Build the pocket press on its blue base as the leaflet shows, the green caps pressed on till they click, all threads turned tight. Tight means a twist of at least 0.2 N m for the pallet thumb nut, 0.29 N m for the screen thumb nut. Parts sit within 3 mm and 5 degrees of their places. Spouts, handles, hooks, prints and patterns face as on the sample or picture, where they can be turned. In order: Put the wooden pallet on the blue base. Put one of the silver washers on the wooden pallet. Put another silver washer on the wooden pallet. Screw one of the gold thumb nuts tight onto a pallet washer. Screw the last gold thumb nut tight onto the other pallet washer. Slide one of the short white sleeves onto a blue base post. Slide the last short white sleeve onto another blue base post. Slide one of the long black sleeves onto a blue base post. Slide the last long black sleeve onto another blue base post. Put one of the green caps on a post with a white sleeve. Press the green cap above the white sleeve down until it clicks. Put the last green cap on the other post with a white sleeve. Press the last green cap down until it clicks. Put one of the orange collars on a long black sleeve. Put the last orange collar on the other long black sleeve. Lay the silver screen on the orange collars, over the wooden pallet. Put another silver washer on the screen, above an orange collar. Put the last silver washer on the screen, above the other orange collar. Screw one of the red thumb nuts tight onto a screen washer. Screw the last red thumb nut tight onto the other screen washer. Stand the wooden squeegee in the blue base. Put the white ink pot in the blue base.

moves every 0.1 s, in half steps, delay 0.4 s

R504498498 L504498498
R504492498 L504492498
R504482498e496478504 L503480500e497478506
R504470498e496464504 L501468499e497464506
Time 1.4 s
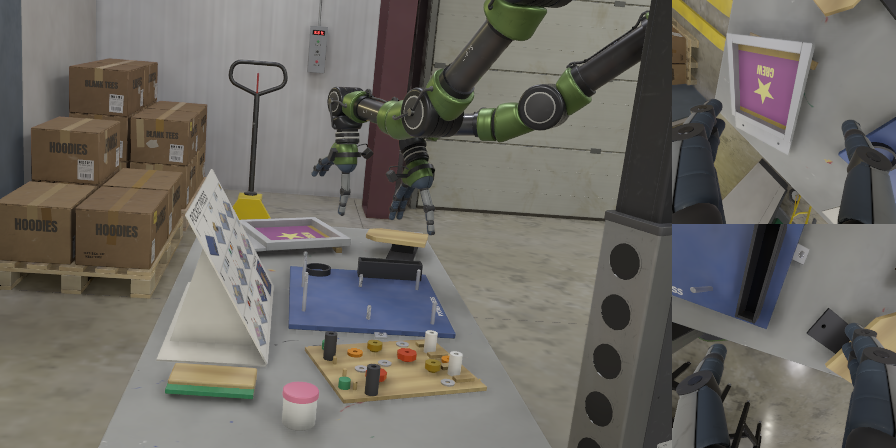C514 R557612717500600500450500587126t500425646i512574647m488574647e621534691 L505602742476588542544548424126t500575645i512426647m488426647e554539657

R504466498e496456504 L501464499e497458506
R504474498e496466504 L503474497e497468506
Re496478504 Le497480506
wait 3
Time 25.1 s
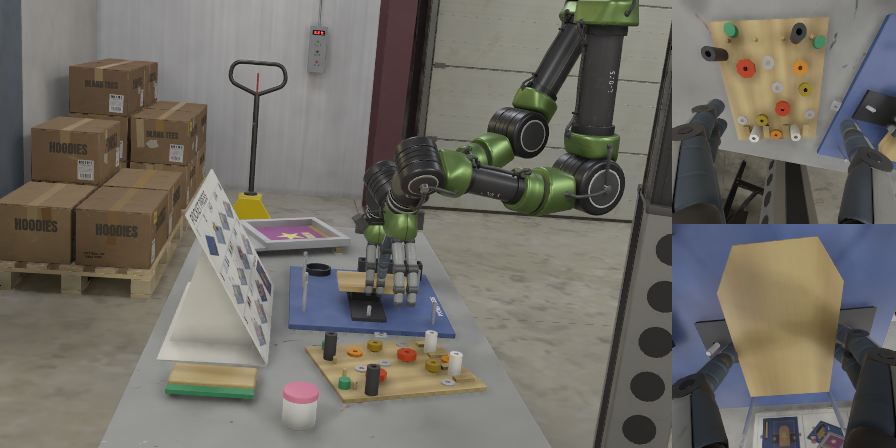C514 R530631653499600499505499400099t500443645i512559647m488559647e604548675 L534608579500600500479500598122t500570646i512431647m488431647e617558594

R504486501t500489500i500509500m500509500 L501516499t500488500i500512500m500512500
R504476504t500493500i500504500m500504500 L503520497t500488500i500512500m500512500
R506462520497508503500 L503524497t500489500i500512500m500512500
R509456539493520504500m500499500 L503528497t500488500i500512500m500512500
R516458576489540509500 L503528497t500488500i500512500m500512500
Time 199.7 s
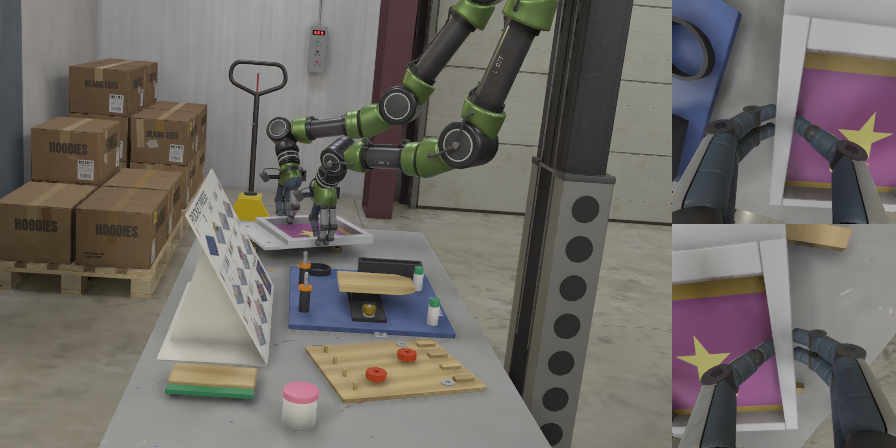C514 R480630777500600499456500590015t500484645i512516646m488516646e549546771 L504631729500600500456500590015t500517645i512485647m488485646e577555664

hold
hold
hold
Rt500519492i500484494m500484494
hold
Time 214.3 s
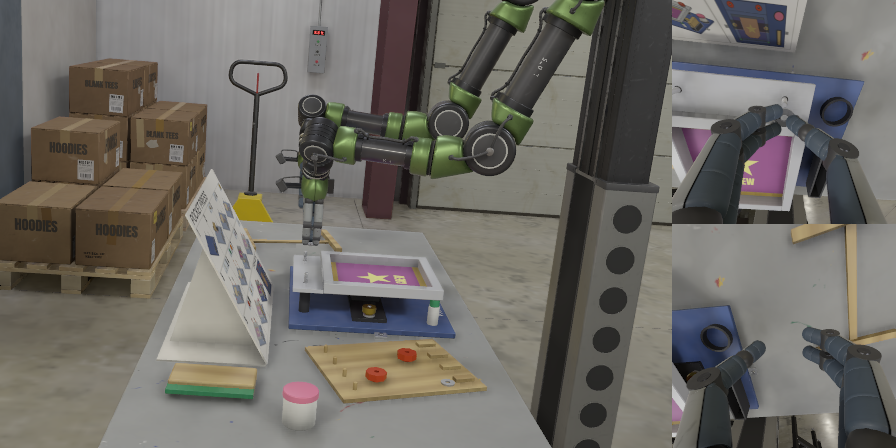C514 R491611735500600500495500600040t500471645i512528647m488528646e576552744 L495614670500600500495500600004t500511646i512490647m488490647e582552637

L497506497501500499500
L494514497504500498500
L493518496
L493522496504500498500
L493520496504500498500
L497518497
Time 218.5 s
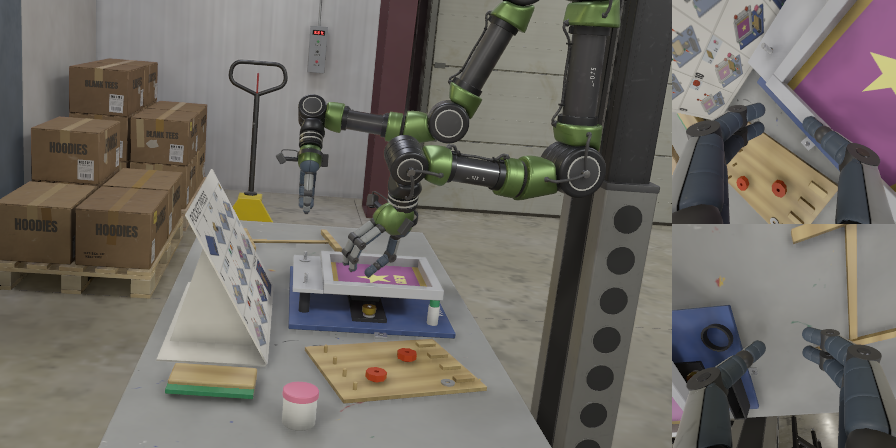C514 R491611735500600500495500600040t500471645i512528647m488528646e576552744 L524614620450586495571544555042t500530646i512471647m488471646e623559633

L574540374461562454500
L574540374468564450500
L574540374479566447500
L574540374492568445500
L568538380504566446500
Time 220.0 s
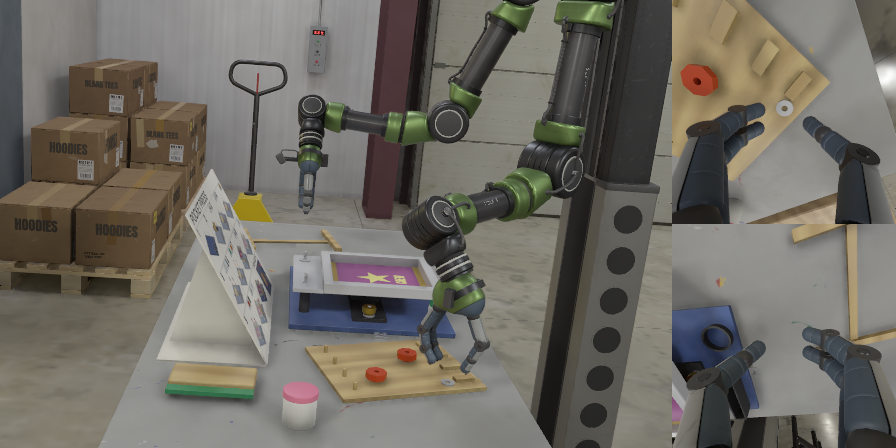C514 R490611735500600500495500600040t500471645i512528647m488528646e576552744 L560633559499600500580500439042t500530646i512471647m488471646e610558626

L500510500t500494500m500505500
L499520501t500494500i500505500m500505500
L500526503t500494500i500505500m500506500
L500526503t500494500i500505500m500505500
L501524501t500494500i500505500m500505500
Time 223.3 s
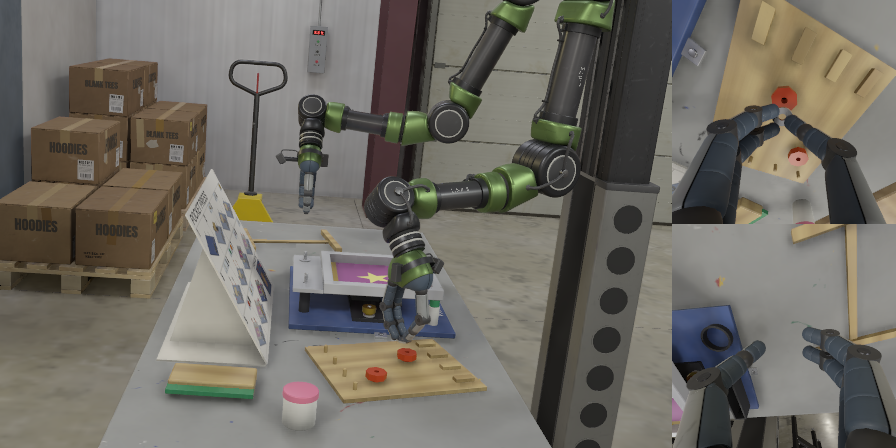C514 R491611735500600500495500600040t500471645i512528647m488528646e576552744 L539629581501600499561499421005t500509646i512486647m488489647e608558627

L406462604501536501500
L406464604501536501500
L405464605501536501500
L405466605501536501500
L406470604501536501500
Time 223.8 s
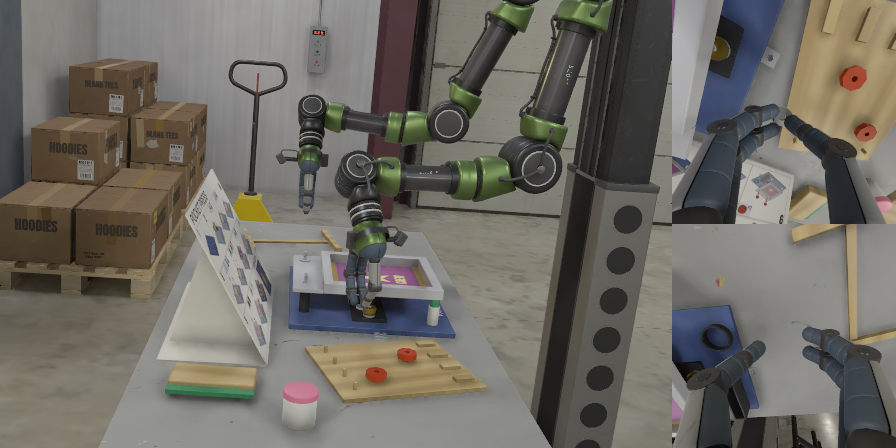C514 R491611735500600500495500600040t500471645i512528647m488528646e576552744 L521622601501600500540499408005t500509646i512486647m488489647e600557628

L410474600500534500500
L427480582500530500500
L445484563500522500500
L467490538501514501500
hold
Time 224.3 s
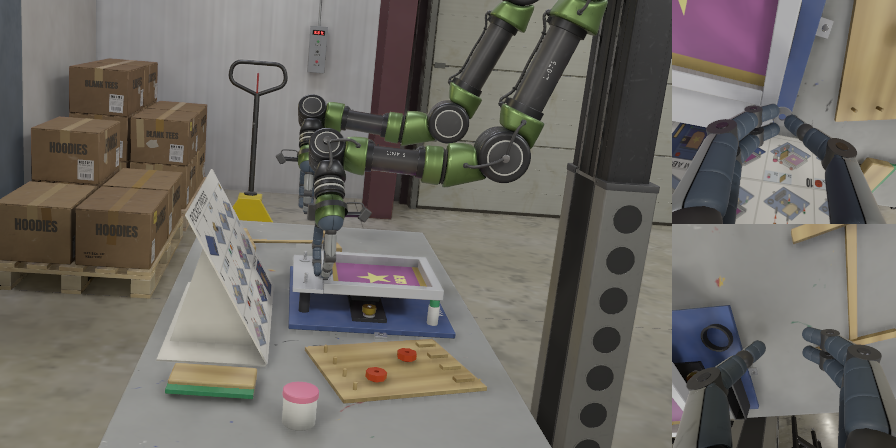C514 R491611735500600500495500600040t500471645i512528647m488528646e576552744 L502616621500600500517500401005t500509646i512486647m488489647e587554632

hold
hold
L503498500
hold
hold
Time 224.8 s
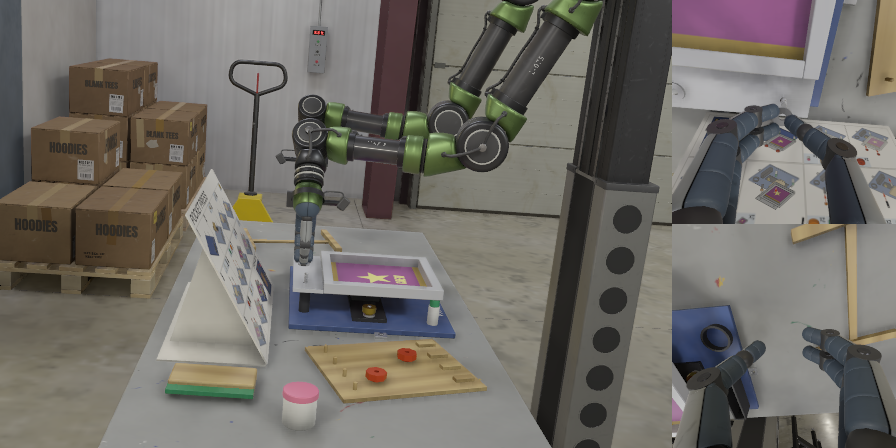C514 R491611735500600500495500600040t500471645i512528647m488528646e576552744 L493614632500600500504500400005t500509646i512486647m488489647e578550637

L504502498
L507506498
L511512497
L511518497
L511520497
L510520498
L507516498
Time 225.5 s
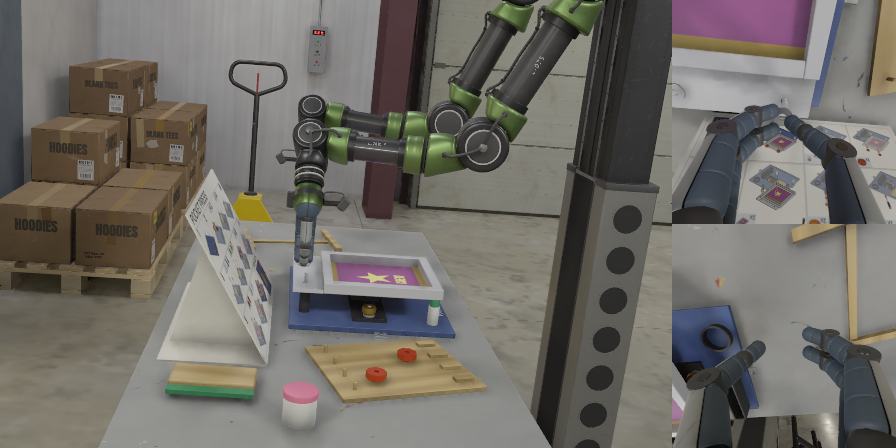C514 R491611735500600500495500600040t500471645i512528647m488528646e576552744 L493615632500600500504500400005t500509646i512486647m488489647e578551637

L504514498
L503510500
L503508500
hold
hold
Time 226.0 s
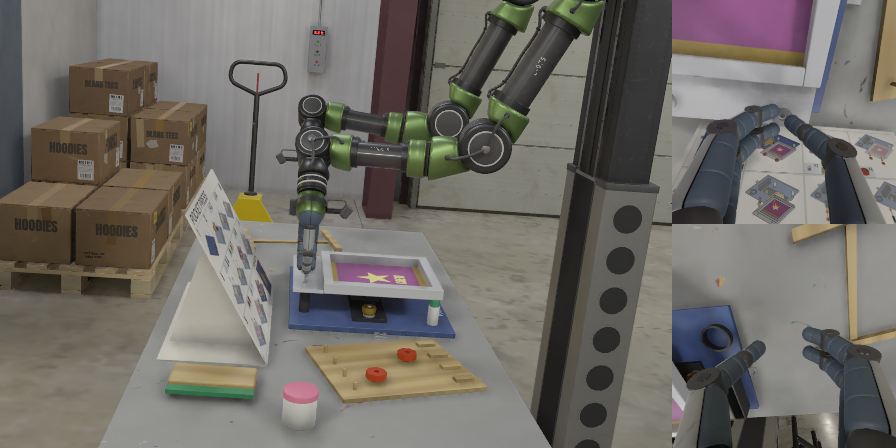C514 R491611735500600500495500600040t500471645i512528647m488528646e576552744 L495618631500600500504500400005t500509646i512486647m488489647e579551636

hold
hold
L501498499t500496498i500505498m500502499
Lt500511501i500492500m500489501
L501496499t500525501i500478500m500477501
Lt500532500i500473500m500472500
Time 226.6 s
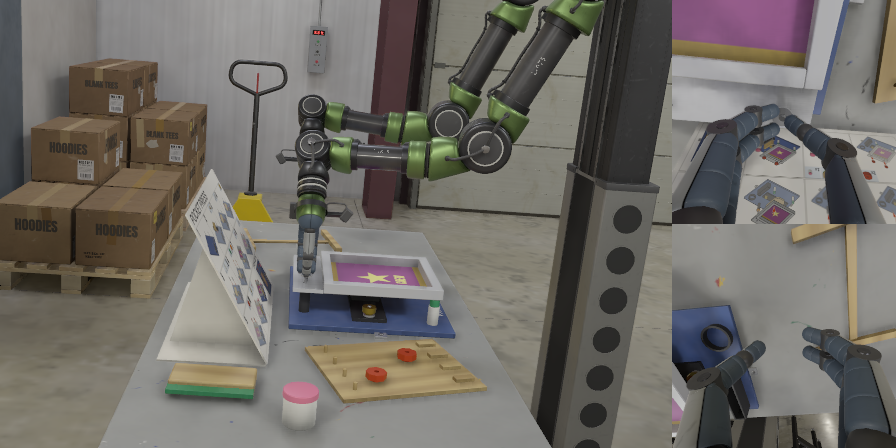C514 R491611735500600500495500600040t500471645i512528647m488528646e576552744 L495620631500600500504500400005t500509646i512486647m488489647e579551636

L503494500m500479499
L504492498i500489499
L513486490500496500500
L525480477500492500500
L547478454500486500500
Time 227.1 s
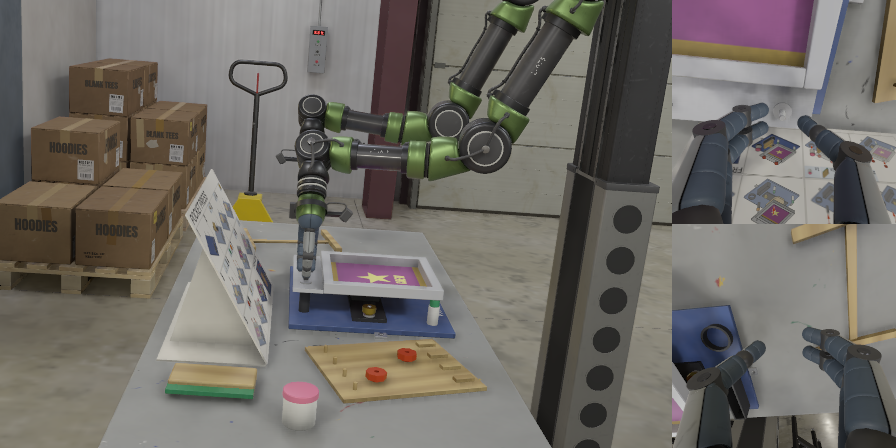C514 R491611735500600500495500600040t500471645i512528647m488528646e576552744 L495620631500600500504500400042t500529647i512470648m488471648e579551636

L568480432500480500500
L587490415500476500500
L597500404500472500500
L601512400500470500500
L601522400500470500500
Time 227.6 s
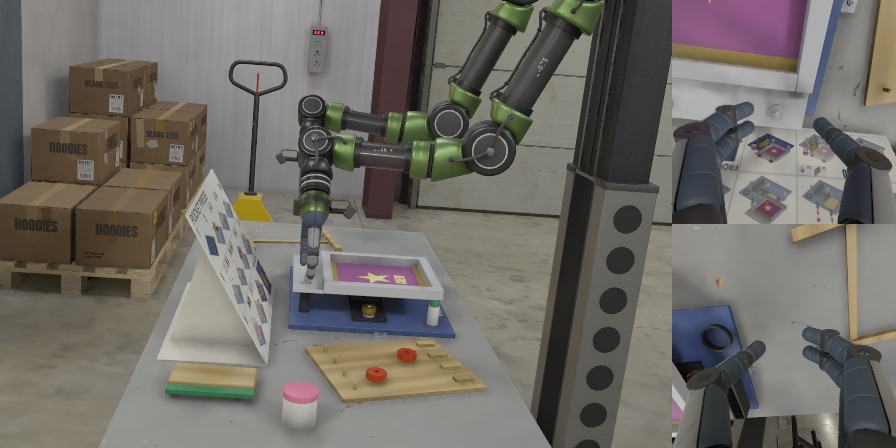C514 R490611735500600500495500600040t500471645i512528647m488528646e576552744 L497617628500600500508500400066t500542646i512459647m488459647e582552635

L600534402500470500500
L598542403499470499500
L597546404499470499500
L597548404499470499500
L595550406500472500500
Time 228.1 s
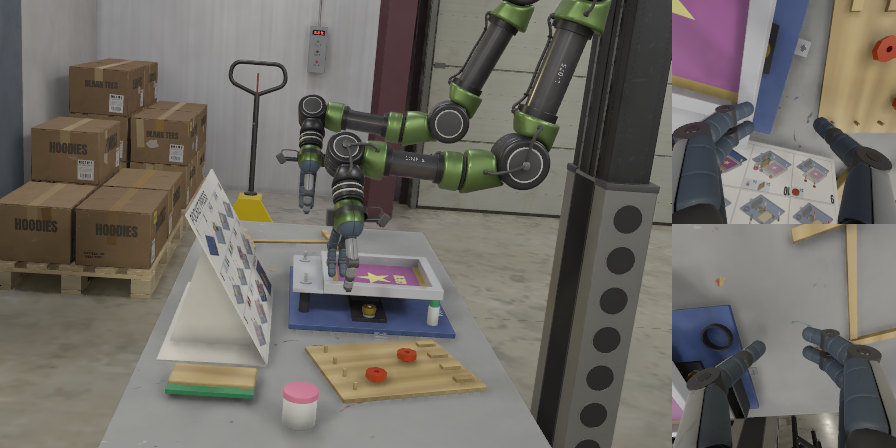C514 R491611735500600500495500600040t500471645i512528647m488528646e576552744 L515617611500600500525501403066t500542645i512459647m488459647e597557630

L591548410500474500500
L576540426499478499500
L558530445497484500500
L536516468497490500500
L521508484
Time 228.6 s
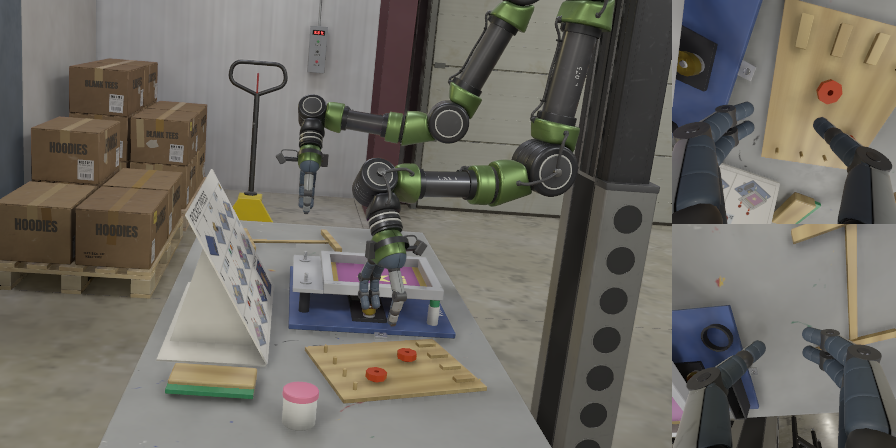C514 R491611735500600500495500600040t500471645i512528647m488528646e576552744 L533626592500600501544501410066t500542645i512459647m488459647e608558629

L508502494
hold
hold
L501510501t500496500i500504500m500504500
L501520501t500495500i500505500m500505500
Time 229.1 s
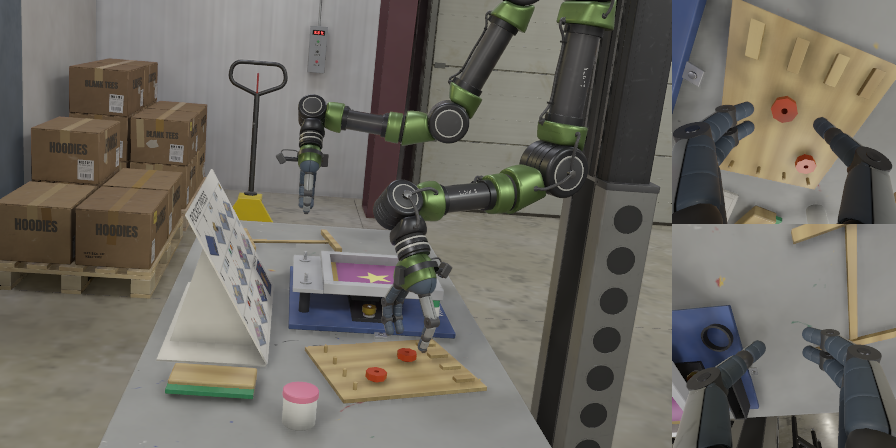C514 R491611735500600500495500600040t500471645i512528647m488528646e576552744 L544632581500600500554500416066t500542645i512459647m488459647e612559629

L501528501t500495500i500505500m500505500
L500528500t500495500i500505500m500505500
L500526500t500495500i500505500m500505500
L500522500t500495500i500505500m500505500
L503518500t500495500i500505500m500505500
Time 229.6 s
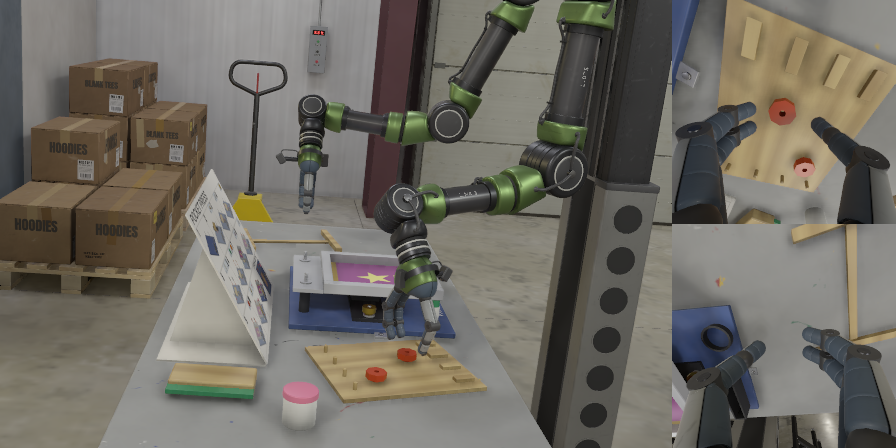C514 R491611735500600500495500600040t500471645i512528647m488528646e576552744 L544634581500600500554500416059t500538646i512462647m488463647e612559629

L503514500t500495500i500505500m500505500
Lt500495500i500506500m500505500
Lt500495500i500506500m500505500
Lt500495500i500506500m500505500
Lt500495500i500506500m500505500
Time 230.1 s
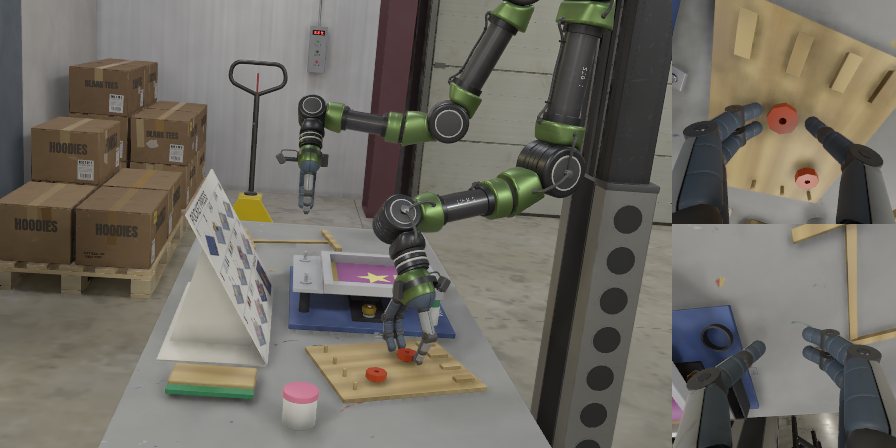C514 R491611735500600500495500600040t500471645i512528647m488528646e576552744 L544639581500600500554500416045t500531646i512469647m488469647e611559629

Lt500495500i500506500m500505500
Lt500495500i500506500m500505500
Lt500499500i500502500m500501500
Lt500495498i500504498m500503499
Lt500490497i500507497m500506498
